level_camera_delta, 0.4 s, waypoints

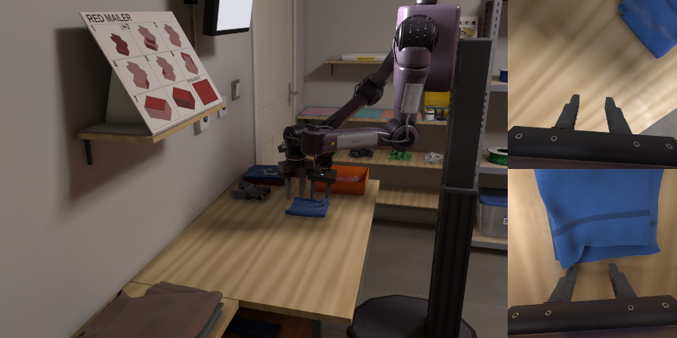R 249 711 1758, -9 100 3, -95 -9 31, 48. L 127 585 1468, 0 100 0, 93 0 38, 38. Base. Camera 1512, -1 32 95, 100 2 0

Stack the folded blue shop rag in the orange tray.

R500508500500500499500 L501501500500500500500 B500500500
